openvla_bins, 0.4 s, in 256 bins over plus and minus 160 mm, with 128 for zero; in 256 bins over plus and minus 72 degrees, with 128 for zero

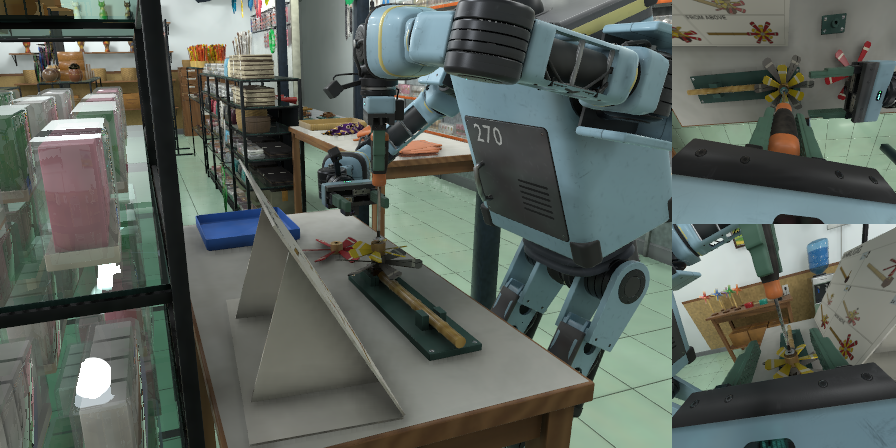R 59 -40 1112, 32 26 -91, -95 10 -31, 70. L 77 -114 1029, 1 96 27, -3 -27 96, 29. Base. Camera 432, -2 -96 -29

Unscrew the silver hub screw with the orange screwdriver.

128 128 128 128 128 128 162 128 115 124 128 131 129 0 128 128 128
